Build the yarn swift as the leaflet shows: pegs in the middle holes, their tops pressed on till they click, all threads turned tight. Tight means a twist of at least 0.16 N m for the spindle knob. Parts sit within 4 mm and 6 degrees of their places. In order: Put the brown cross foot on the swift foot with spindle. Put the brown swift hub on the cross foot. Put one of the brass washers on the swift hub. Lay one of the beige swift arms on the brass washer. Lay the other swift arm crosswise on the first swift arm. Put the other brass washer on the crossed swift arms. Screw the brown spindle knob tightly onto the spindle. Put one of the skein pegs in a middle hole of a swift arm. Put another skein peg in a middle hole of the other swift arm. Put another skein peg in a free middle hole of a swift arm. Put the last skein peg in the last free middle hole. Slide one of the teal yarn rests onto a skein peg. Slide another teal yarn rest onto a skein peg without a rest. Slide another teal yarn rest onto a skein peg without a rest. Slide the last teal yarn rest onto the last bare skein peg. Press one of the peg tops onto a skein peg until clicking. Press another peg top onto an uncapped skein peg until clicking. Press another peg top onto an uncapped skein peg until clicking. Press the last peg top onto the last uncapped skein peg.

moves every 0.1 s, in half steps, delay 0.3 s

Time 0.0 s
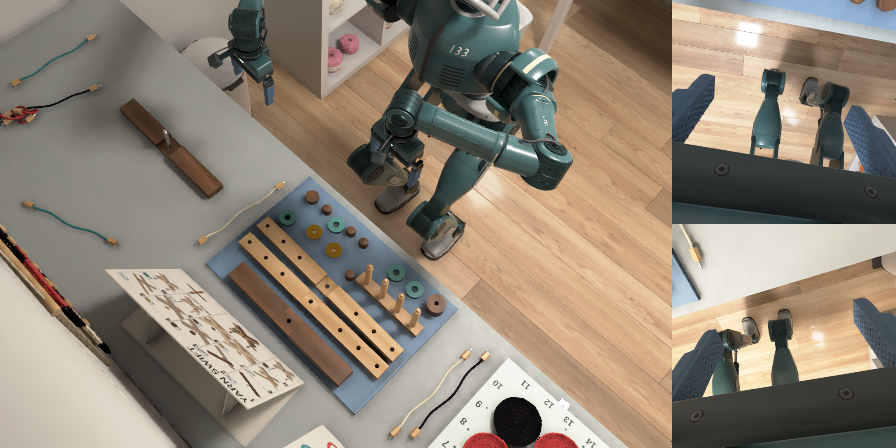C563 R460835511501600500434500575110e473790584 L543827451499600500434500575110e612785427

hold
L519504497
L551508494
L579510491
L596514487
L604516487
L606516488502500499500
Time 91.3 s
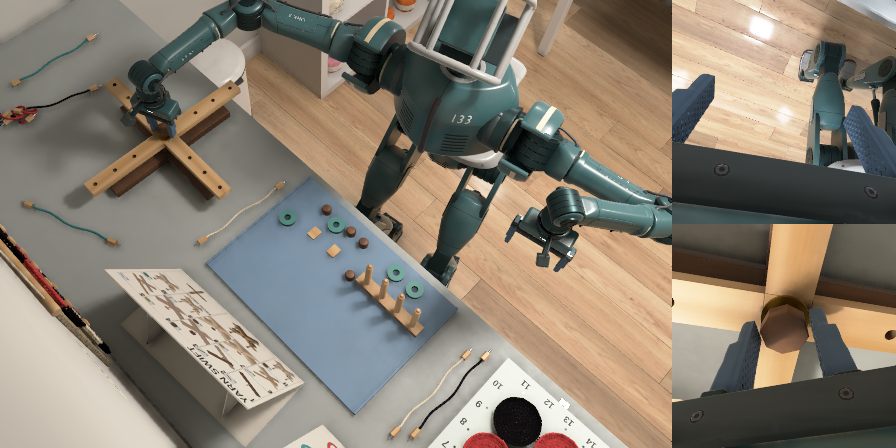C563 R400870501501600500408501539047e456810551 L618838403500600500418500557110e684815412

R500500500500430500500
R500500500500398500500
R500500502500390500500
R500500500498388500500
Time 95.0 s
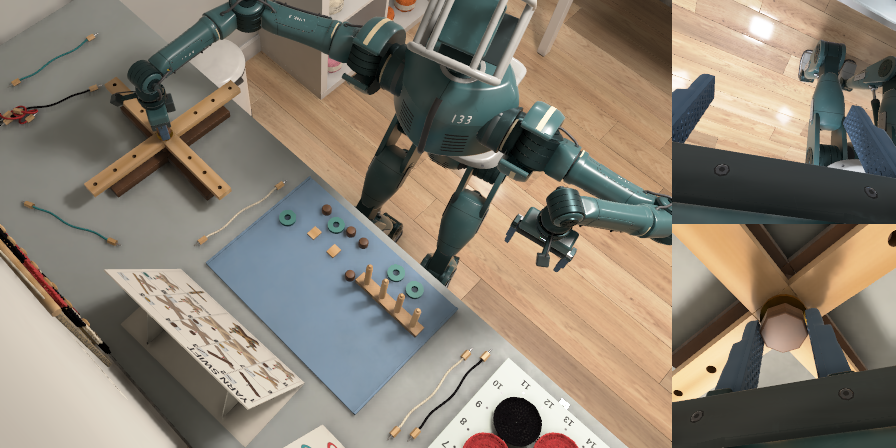C563 R400870501501600500467500595036e456811551 L618838403500600500418500557110e684815412

R500500500500588500500
R500500500500608500500
R500500500500612500500
R500500500500612500500e499494498
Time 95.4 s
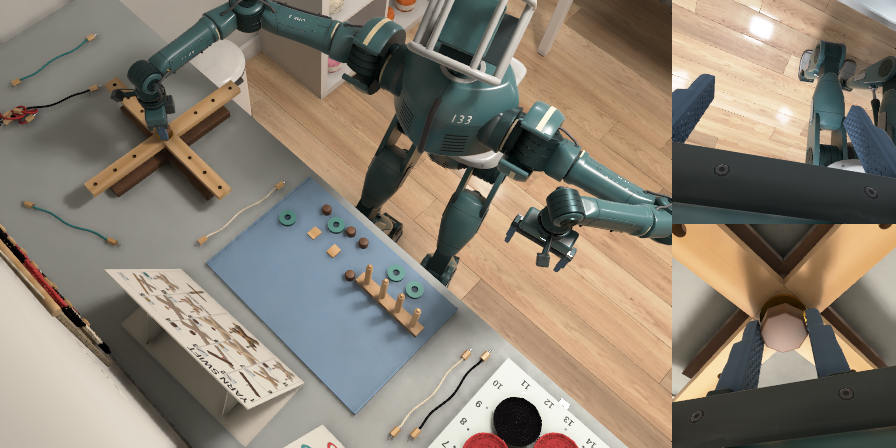C563 R400870501501600500491500600036e456811551 L618838403500600500418500557110e684815412

R500500500500612500500
R500500500500612500500
R500500500502612500500
R500500500502610500500
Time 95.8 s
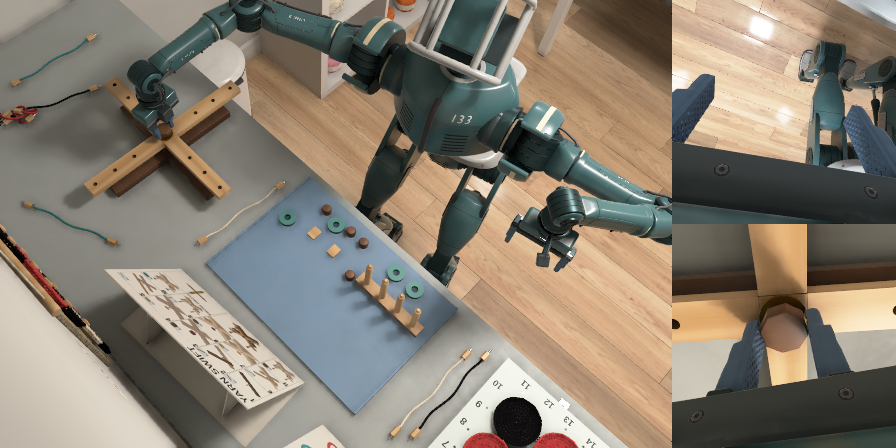C563 R400870501501600500575499567036e456811551 L618838403500600500418500557110e684815412

R500500500500610500500
R500500500500612500500e502492500
R500500500500612498500
R500500500500612498500
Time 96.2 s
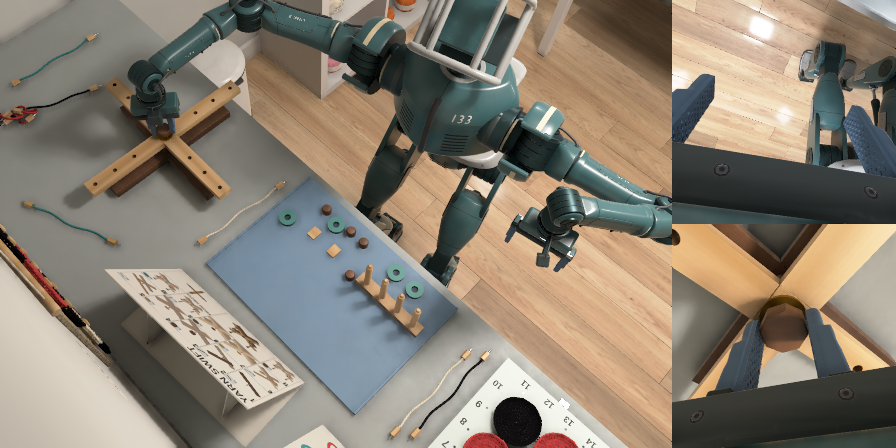C563 R400870501501600500600499500036e456811551 L618838403500600500418500557110e684815412

R502500500500612500500
R502500500500610500500
R500500500500610498500
R500500500500614498500
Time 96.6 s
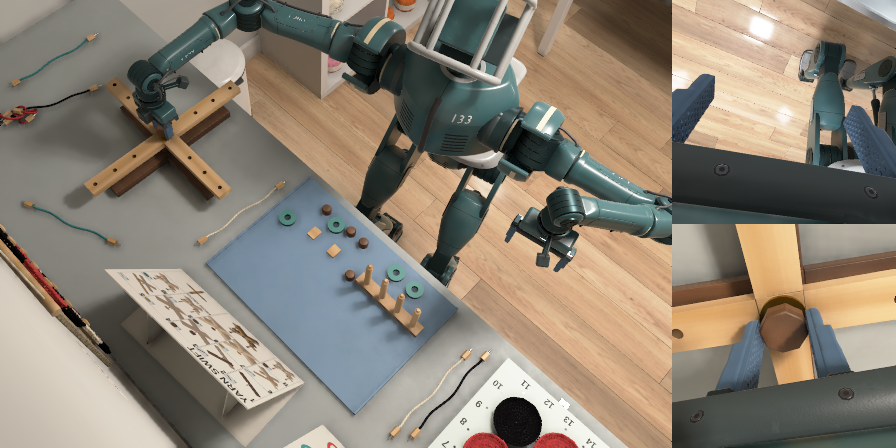C563 R400870501501600500558499419036e456811551 L618838403500600500418500557110e684815412

R500500500502612499500
R500500500502610500500e500494498
R502500500502612500500
R500500500500612500500
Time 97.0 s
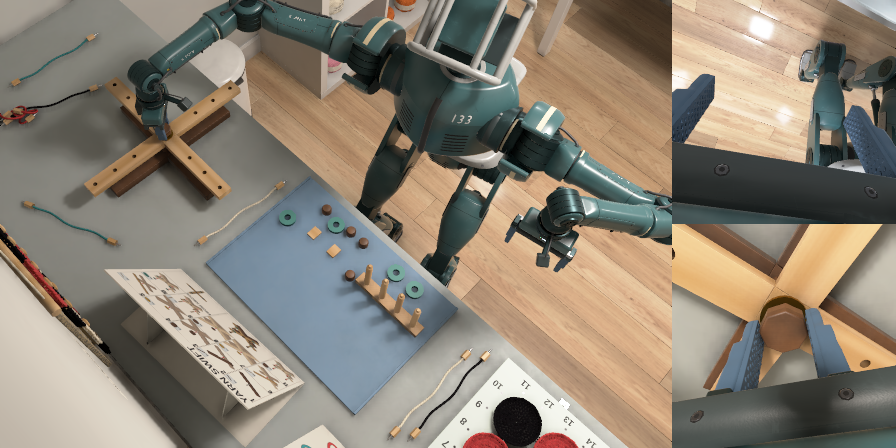C563 R400870501501600500489500401036e456811551 L618838403500600500418500557110e684815412

R500500500500610498500
R500500500500610498500
R502500500500612498500e500492498
R502500500500612498500
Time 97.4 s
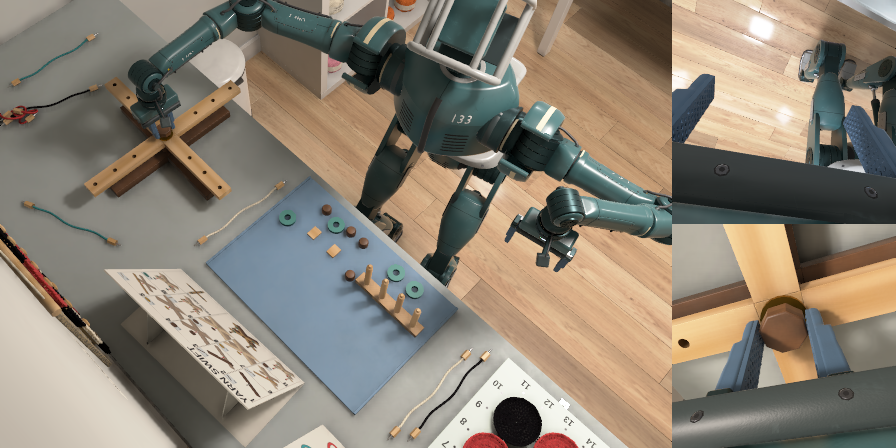C563 R400870501501600499419500442036e456811551 L618838403500600500418500557110e684815412

R500498500500604498500
R500498500500566498500
hold
hold
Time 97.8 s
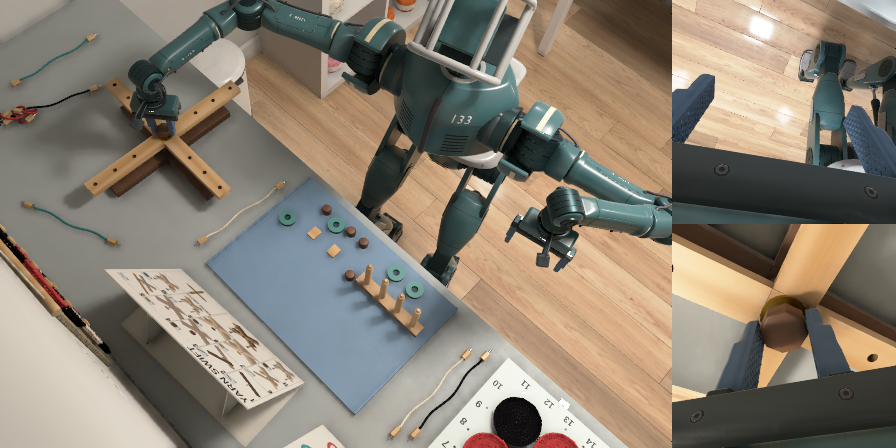C563 R400870501501600500402501520036e456810551 L618838403500600500418500557110e684815412

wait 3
R502498500
hold
hold
R502498500500500498511
hold
hold
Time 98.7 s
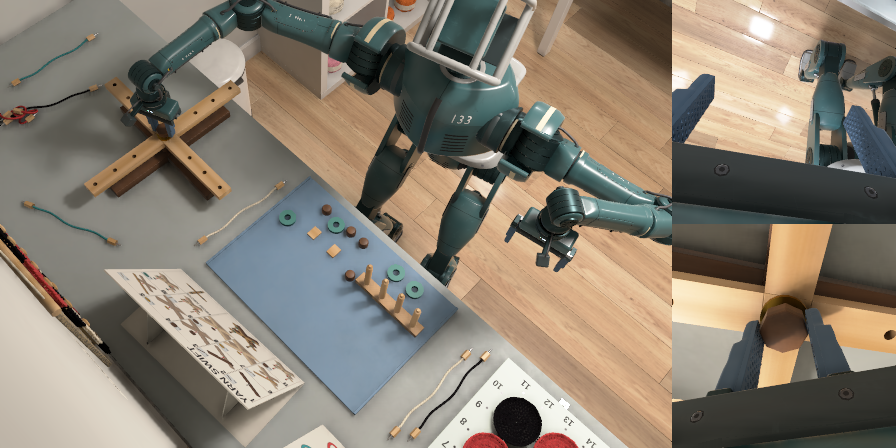C563 R400870501501600500408501539036e456810551 L618838403500600500418500557110e684815412

R500500500
R500500500500476500500
R500500500500432500500
R500500500500400500500
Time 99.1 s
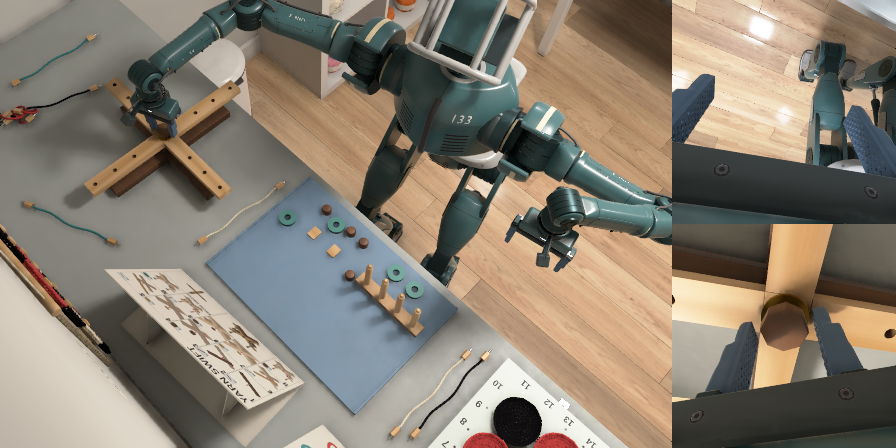C563 R400870501501600500408501539047e456810551 L618838403500600500418500557110e684815412

R500500500500388500500
R500500500498388500500
R500500500498388500500e500496500
R500500500500388500500
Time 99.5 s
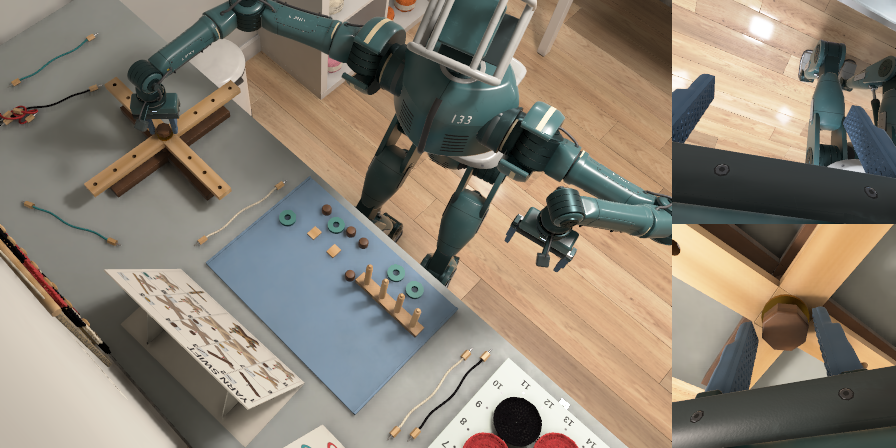C563 R400870501501600500401501486047e456810551 L618838403500600500418500557110e684815412

R500500500500388502500
R500502500500388500500
R500500500498388500500
R500498498498388500500
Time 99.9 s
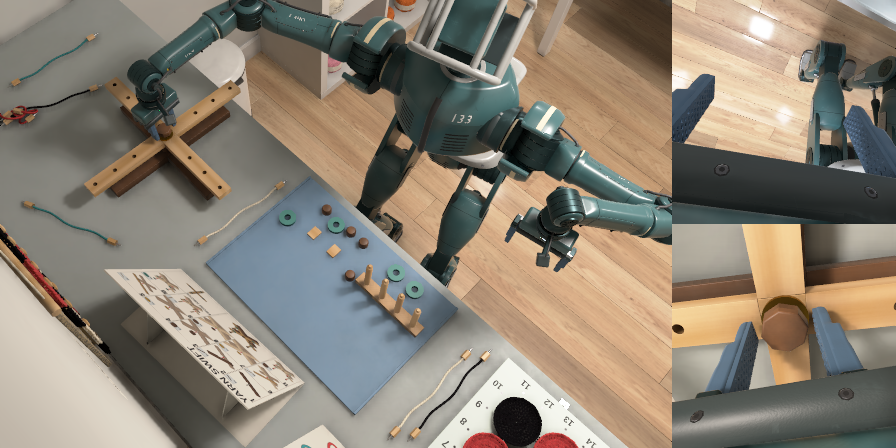C563 R400870501501600500444501417047e456810550 L618838403500600500418500557110e684815412

R500500500500388500500e502498500
R500500500500388500500
R500500500498388500500
R500500502498388500500
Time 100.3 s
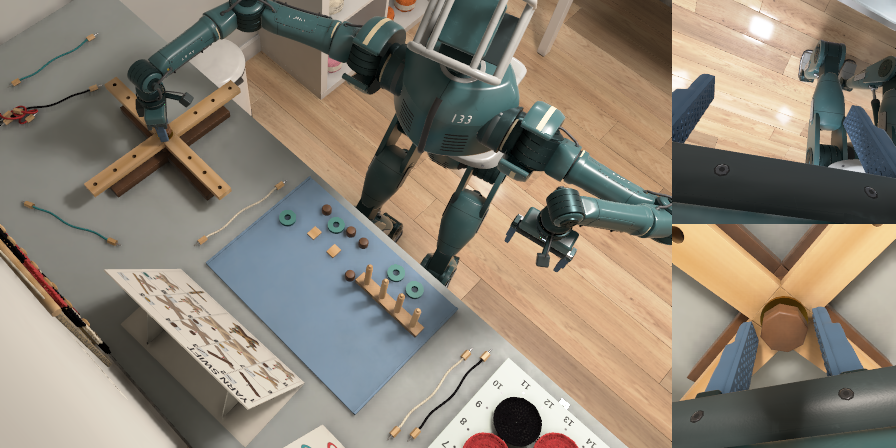C563 R400870501501600500525500403047e456811551 L618838403500600500418500557110e684815412

R500500500500390500500e502496500
R500500500500390500500
R500500498498388500500
R500500500498388500500
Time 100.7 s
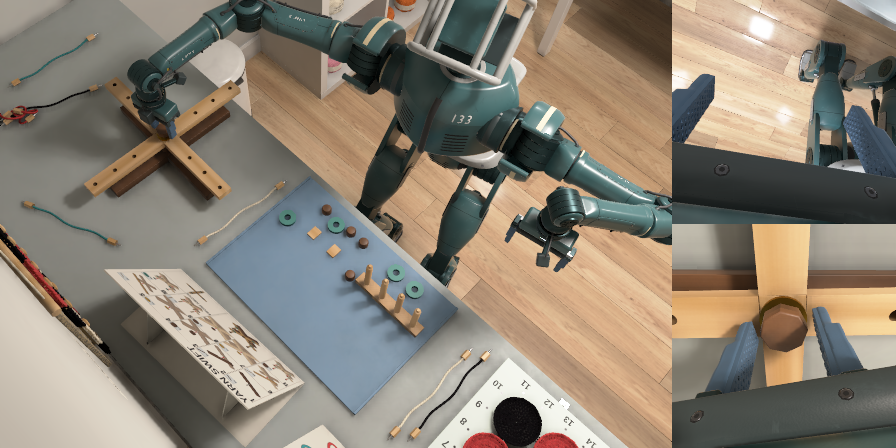C563 R400870501502600500589499454047e456811551 L618838403500600500418500557110e684815412

R500500500500388500500
R500500500500388500500
R500500500498388500500e499496498
R500500502498390500500
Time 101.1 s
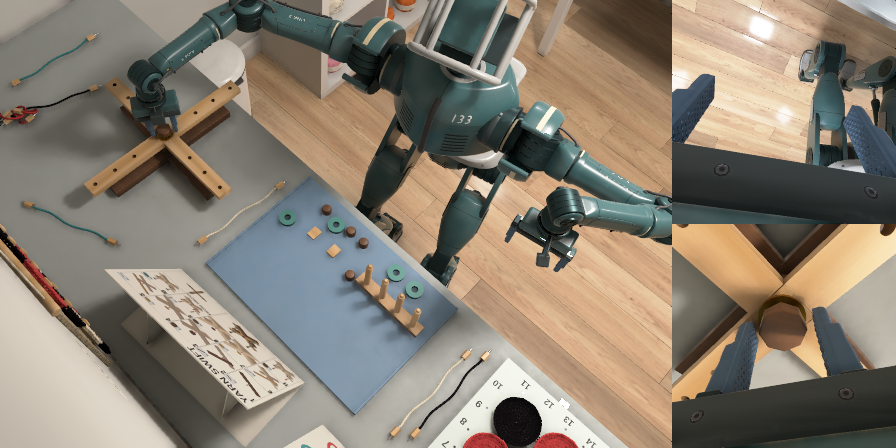C563 R400870501501600500594499535047e456811551 L618838403500600500418500557110e684815412

R500500500498388501500
R500502500500390500500
R500500500500390500500
R500498500500414500500
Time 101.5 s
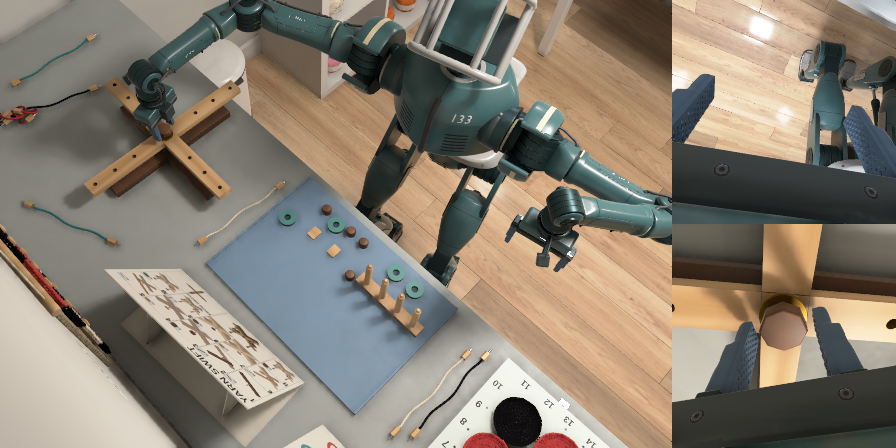C563 R400870501501600500537500593047e456811551 L618838403500600500418500557110e684815412

R500500500500458500500
hold
hold
hold
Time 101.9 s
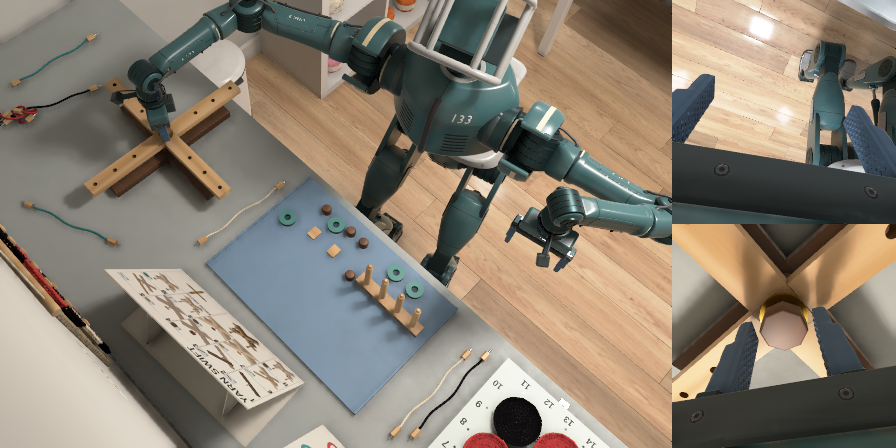C563 R400870501501600500469500595047e456812551 L618838403500600500418500557110e684815412

R500500500500500500478
hold
hold
hold
hold
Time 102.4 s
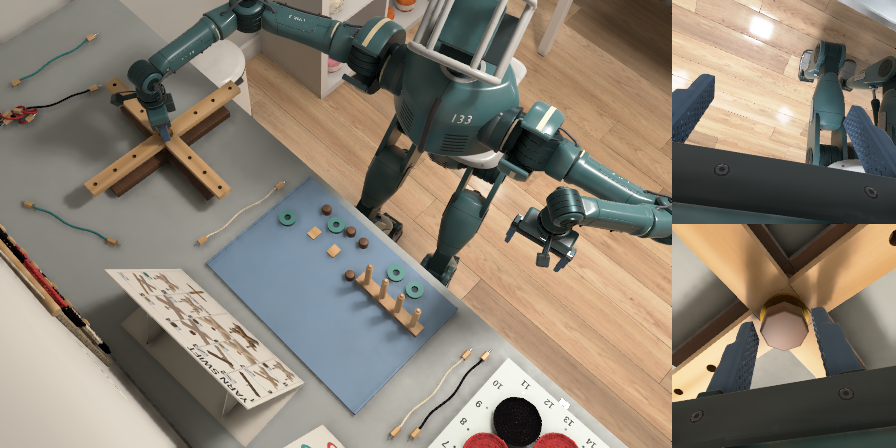C563 R400870501501600500467501594041e456812551 L618838403500600500418500557110e684815412

hold
R500500500500526500500
R500500500500570500500e502492500
R500500500500600500500
R500500500502610500500
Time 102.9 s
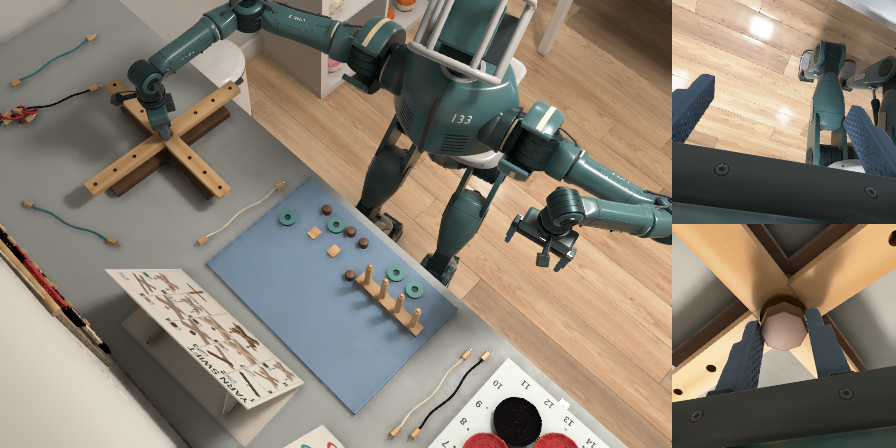C563 R400870501501600500467501594037e456812551 L618838403500600500418500557110e684815412

R500500500502612500500
R500500500502612500500
R502500500500610500500
R502500500500612498500
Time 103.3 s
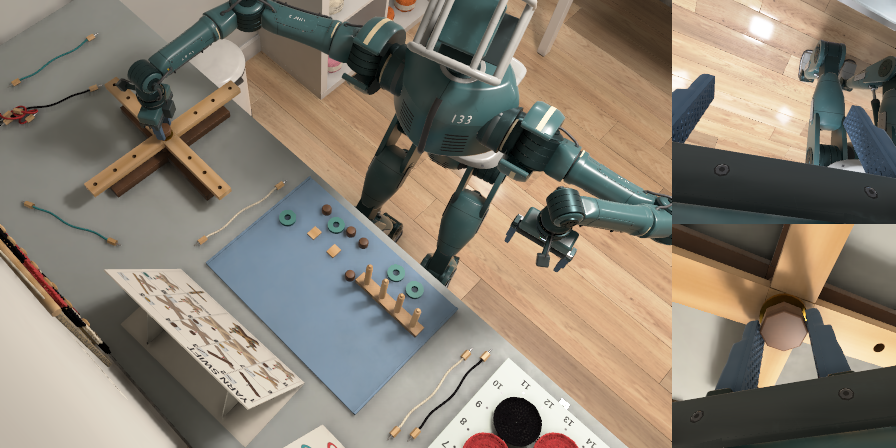C563 R400870501501600500531500595037e456811551 L618838403500600500418500557110e684815412

R502500500500614498500e500492498
R502500500502612499500
R502500500502610499500
R501498502500612498500
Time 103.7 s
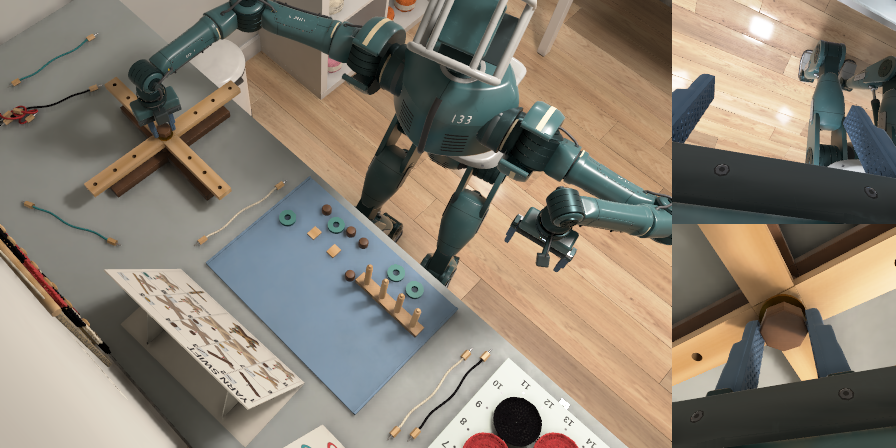C563 R400870501501600499592500540037e456812551 L618838403500600500418500557110e684815412

R502498500500612498500
R502500500500610498500
R502500500500612498500
R502498500500612498500e500494498
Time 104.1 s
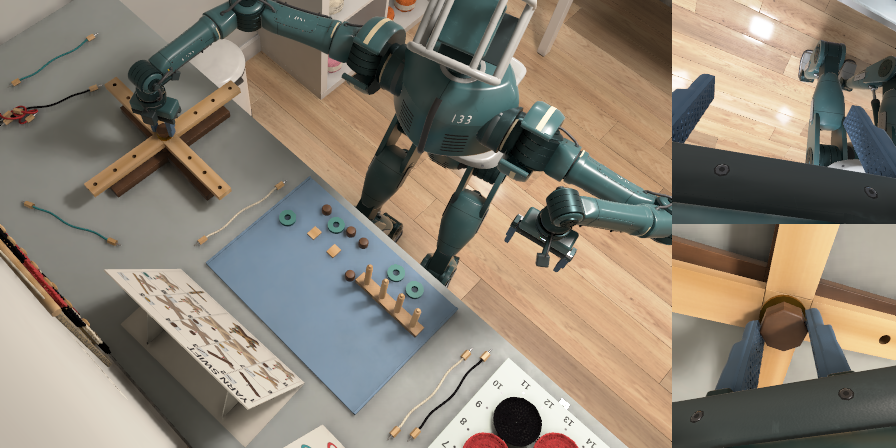C563 R400870501501600500591499459037e456811551 L618838403500600500418500557110e684815412

R502498500500612498500
R502498500500612500500
R502498500502612500500
R502498500502610499500
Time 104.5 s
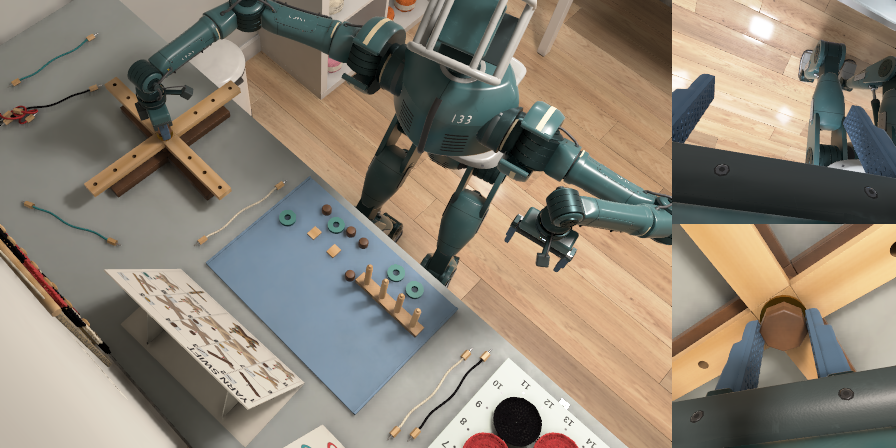C563 R400870501501600500531499405037e456811551 L618838403500600500418500557110e684815412

R502498499500610498500
R502498499500612498500e500492498
R502498499500612498500
R502498500502612499500
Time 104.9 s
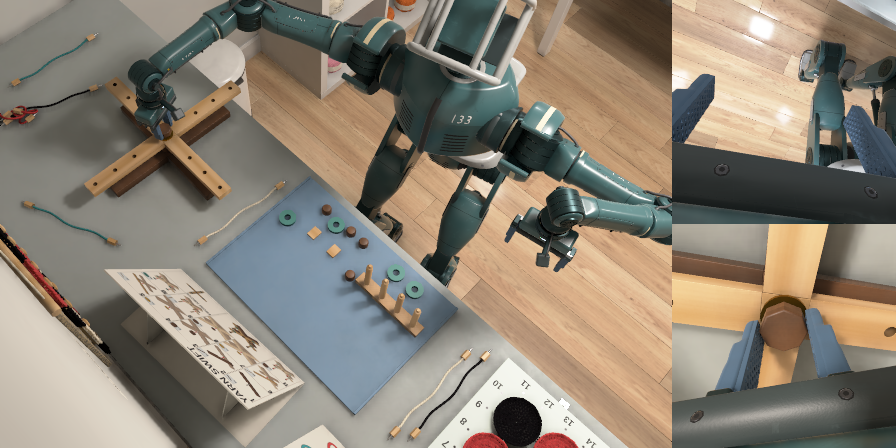C563 R400870501501600500441500419037e456811551 L618838403500600500418500557110e684815412

R502498500502612499500
R500498500500612500500
R500498500500588500500
R500498498500542500500
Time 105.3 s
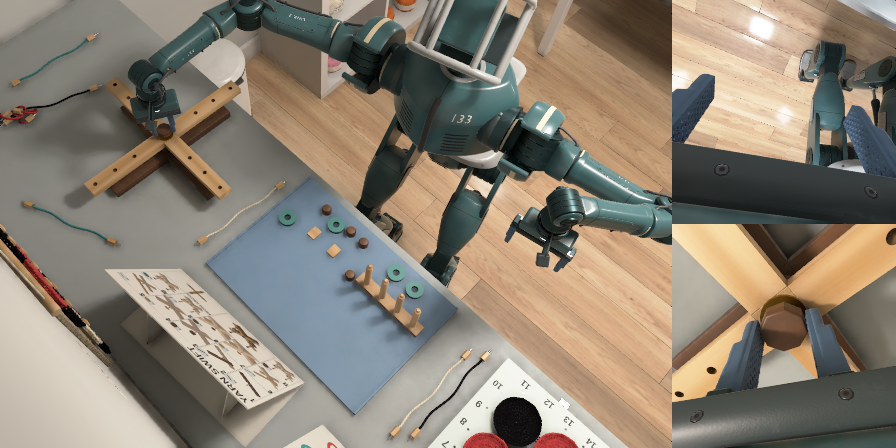C563 R400870501501600500401501489037e456810551 L618838403500600500418500557110e684815412

hold
hold
hold
hold
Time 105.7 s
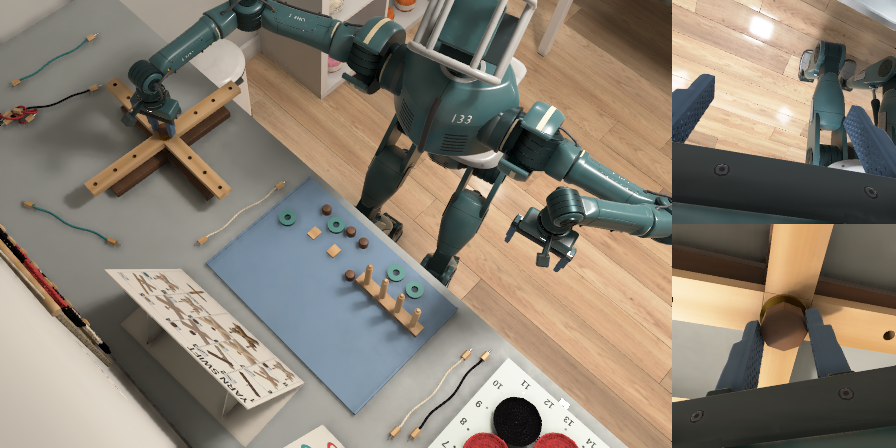C563 R400870501501600500408501538037e456811551 L618838403500600500418500557110e684815412

R500498500500500500511
hold
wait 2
R500500500500476500500
R500500500500432500500e500492498
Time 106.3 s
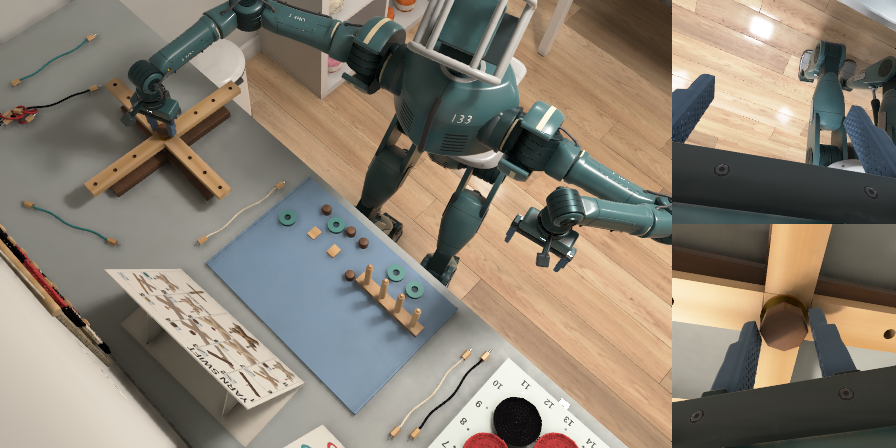C563 R400870501501600500408501539046e456811551 L618838403500600500418500557110e684815412

R502500500500402500500
R500500500500394500500
R500502502500392498500
R500500502500390500500
